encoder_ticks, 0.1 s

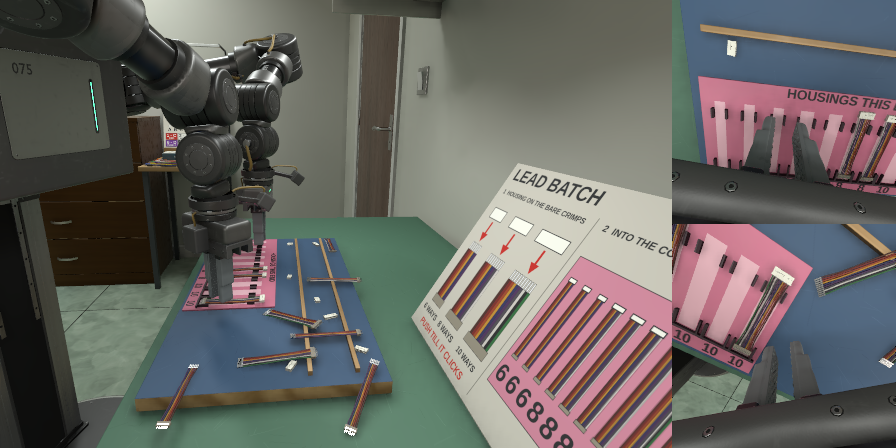R joints 106 13 -119 109 -61 6 -59, 479 -115 62, 1 0 -100, 88 -47 0, 15. L joints 106 20 -119 119 -62 2 18, 441 155 61, -1 0 -100, 20 -98 0, 20. Torso joints 643. Camera 750 -638 339, -16 95 -28, 98 18 2
3251,2201,690,3285,1355,2118,1378,15,3251,2274,694,3404,1337,2074,2249,20,643

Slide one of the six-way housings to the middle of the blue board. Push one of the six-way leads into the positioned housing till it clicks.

3278,2297,630,3297,1385,2123,1079,15,3238,2186,705,3253,1342,2129,2164,20,643
